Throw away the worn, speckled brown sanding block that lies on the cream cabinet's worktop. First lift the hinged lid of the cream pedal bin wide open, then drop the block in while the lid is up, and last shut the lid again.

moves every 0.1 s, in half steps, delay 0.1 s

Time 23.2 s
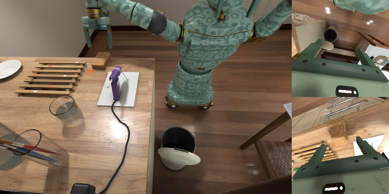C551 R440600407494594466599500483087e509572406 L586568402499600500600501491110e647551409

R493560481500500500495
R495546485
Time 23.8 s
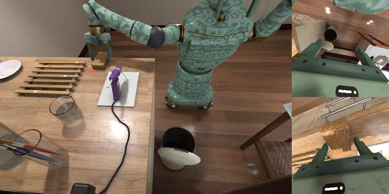C551 R439614402494594467598500483082e508584399 L586568402499600500600501491110e647551409

R502498501500500500460
R502498501500500500460
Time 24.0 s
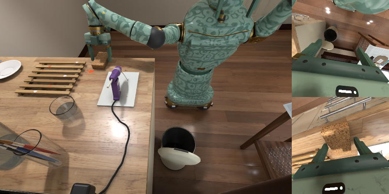C551 R439614402494594467598500483081e507585399 L586568402499600500600501491110e647551409

R502498501500500500460
R499498502500500500490
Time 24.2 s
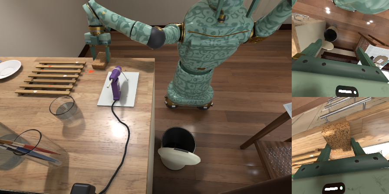C551 R439614402494594467598500482061e508585399 L586568402499600500600501491110e647551409

R499498502500500500490
R502498501500500500490
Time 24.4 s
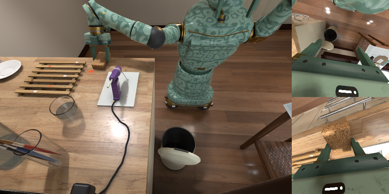C551 R439614402494594467598500483061e508585399 L586568402499600500600501491110e647551409

R502498501
hold
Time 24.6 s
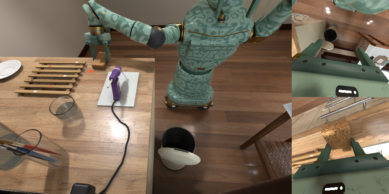C551 R439614402494594467598500483061e508584399 L586568402499600500600501491110e647551409

hold
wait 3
R502480501
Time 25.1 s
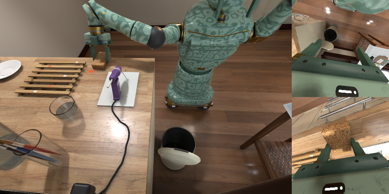C551 R439614402494594467598500483061e508584399 L586568402499600500600501491110e647551409

R504460501499502502500
R509438497496502507500
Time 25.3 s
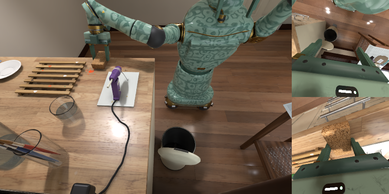C551 R439611402494594467598500482061e508584399 L586568402499600500600501491110e647551409

R515424488492502512500
R521418478491504518500
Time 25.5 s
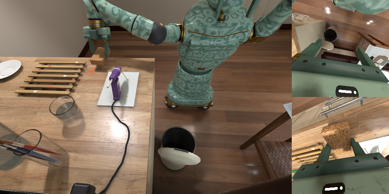C551 R440604401491593465598503481061e509580400 L586568402499600500600501491110e647551409

R530422469489504521500
R536426459488504523500e560482489
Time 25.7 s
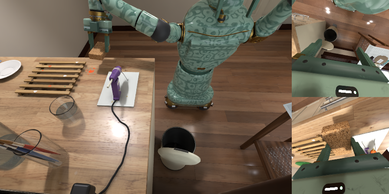C551 R442595398483591462597509479061e513577400 L586568402499600500600501491110e647551409

R541430455485504526500
R546434451483504530500
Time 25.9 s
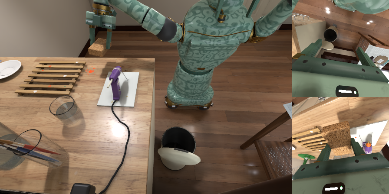C551 R446588394475587458596517477061e519576399 L586568402499600500600501491110e647551409

R550442444485502531500
R555452441485502531500
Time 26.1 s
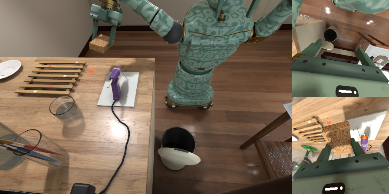C551 R452581388464581453593526474061e526578396 L586568402499600500600501491110e647551409

R560460441484502532500
R565466440484502532500
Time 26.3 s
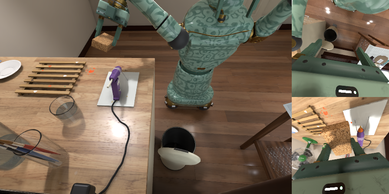C551 R458576382454573449589536472061e532583393 L586568402499600500600501491110e647551409

R566474438485500531500
R569482438488498530500
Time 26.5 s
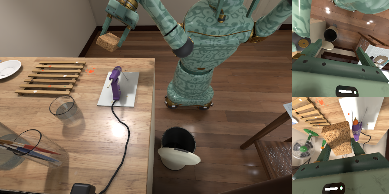C551 R465572375445564446584545468061e537591390 L586568402499600500600501491110e647551409

R574492438490498530500
R578502439491498528500
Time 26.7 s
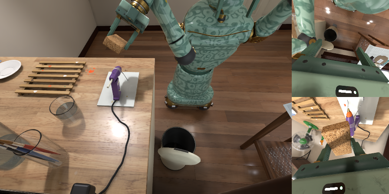C551 R473571369439555443578553467061e541600387 L586568402499600500600501491110e647551409

R576512442494496527500
R576522445497496527500e505596503
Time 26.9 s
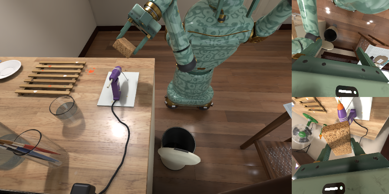C551 R481571362434546441573560465061e544610386 L586568402499600500600501491110e647551409

R575530446499494523500
R575540451503494521500
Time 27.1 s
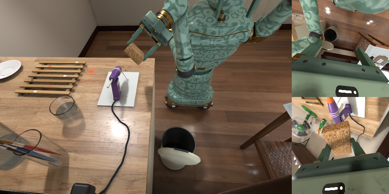C551 R490574356430539440567566466061e545620387 L586568402499600500600501491110e647551409

R573548454504494519500
R572558459507492519500
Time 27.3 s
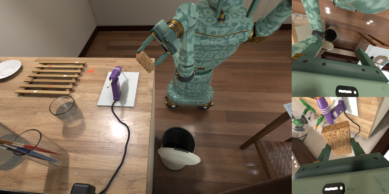C551 R498578351429534438562572468061e546629388 L586568402499600500600501491110e647551409

R567566463511492517500
R566572469513490513500
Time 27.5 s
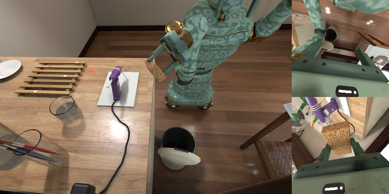C551 R506585346429531437558577472061e547638390 L586568402499600500600501491110e647551409

R563576472516490513500
R561584475520488510500
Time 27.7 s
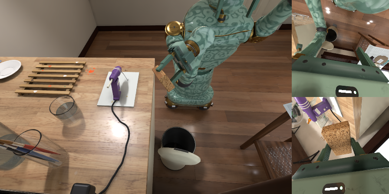C551 R513593343430530436555581478061e548645393 L586568402499600500600501491110e647551409

R556590479522488507500
R553594484523486505500
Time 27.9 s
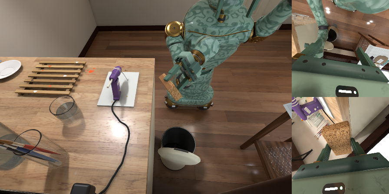C551 R520602340431532435552584486061e550652397 L586568402499600500600501491110e647551409

R551596488524486504500e509550534
R547600490527484503500
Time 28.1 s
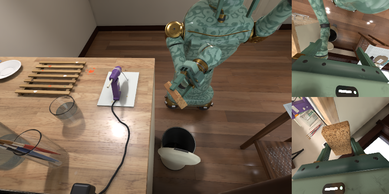C551 R526613338434536435551586496061e552658401 L586568402499600500600501491110e647551409

R542600494528484501500
R540604497530482498500
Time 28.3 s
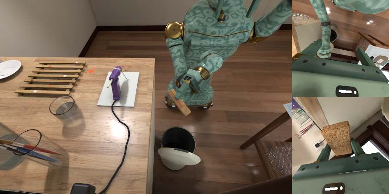C551 R530624337437542435549587508061e552663404 L586568402499600500600501491110e647551409

R538606501531482496500
R537608502531480496500
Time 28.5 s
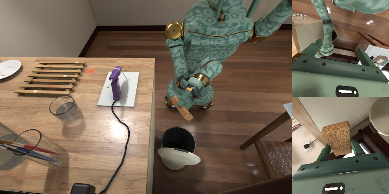C551 R535635337441550436549585521061e553667409 L586568402499600500600501491110e647551409

R533608505531480496500
R529608507531480496500e490530534
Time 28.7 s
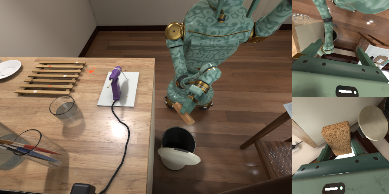C551 R538647337446557438548581534061e554671413 L586568402499600500600501491110e647551409

R526610507532480495500e484528532
R522610510529480495500
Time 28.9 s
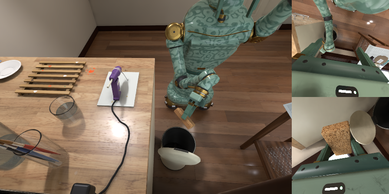C551 R542659337451565442546576547061e553675417 L586568402499600500600501491110e647551409

R520608513528478494500
R520608513526478493500
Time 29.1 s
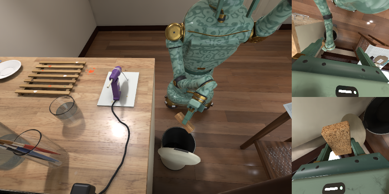C551 R544671338457572446543570558061e552677420 L586568402499600500600501491110e647551409

R516608513525480495500e480522530
R513608513524480496500e480520530
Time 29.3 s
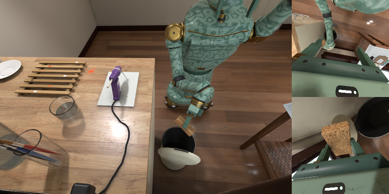C551 R546683339462578450539562568061e550680424 L586568402499600500600501491110e647551409

R510606514521480497500e486518529
R508606513518480498500e490516530
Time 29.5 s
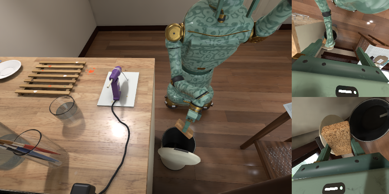C551 R547695340467582454534556576061e548682427 L586568402499600500600501491110e647551409

R504608512517482496500e494514527
R502608511516484498500e496510524
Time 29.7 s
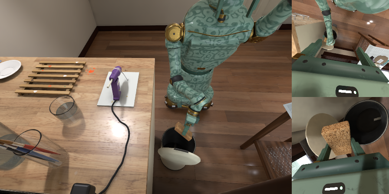C551 R548706342470586458529550582061e547684430 L586568402499600500600501491110e647551409

R502606511514488497500e498508518
R499606509509492497500e501506513
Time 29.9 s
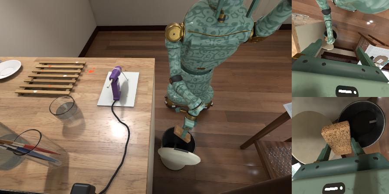C551 R548718343473588462525545586061e547685432 L586568402499600500600501491110e647551409

R496606507508496495500e505504508
R495606504505498496500e506500499
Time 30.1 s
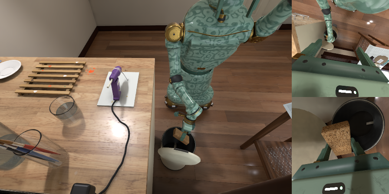C551 R548730343475590465524541588061e547686434 L586568402499600500600501491110e647551409

R494602501502500497500e511494490
R493600496501500498500e511488479
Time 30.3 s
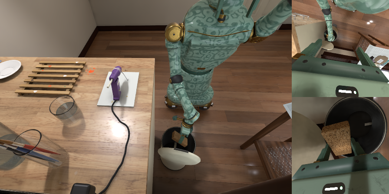C551 R547742344476591467524539589061e547686434 L586568402499600500600501491110e647551409

R493592493501500498500
R493572493
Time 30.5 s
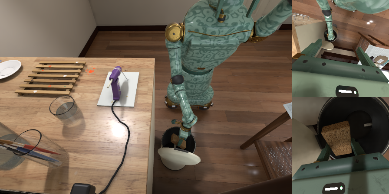C551 R546753343477592468524537590061e549684431 L586568402499600500600501491110e647551409

R496546495
R498520496
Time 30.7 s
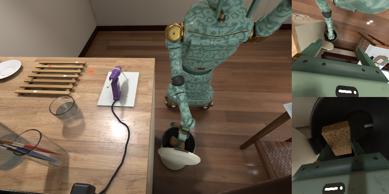C551 R546761342477592468525537590061e549682427 L586568402499600500600501491110e647551409

hold
hold
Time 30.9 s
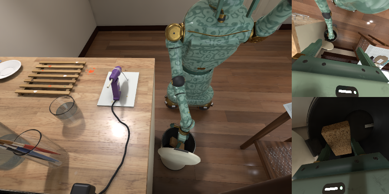C551 R545762342477592468524537589061e549681425 L586568402499600500600501491110e647551409

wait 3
R501498498
hold
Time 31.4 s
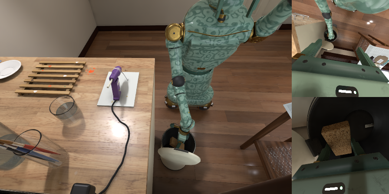C551 R545762342477592468524537589061e549681425 L586568402499600500600501491110e647551409

hold
hold
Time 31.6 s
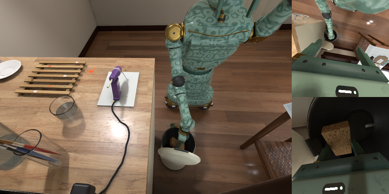C551 R545762342477592468524538589061e549681425 L586568402499600500600501491110e647551409

R500498500500500500526
hold
hold
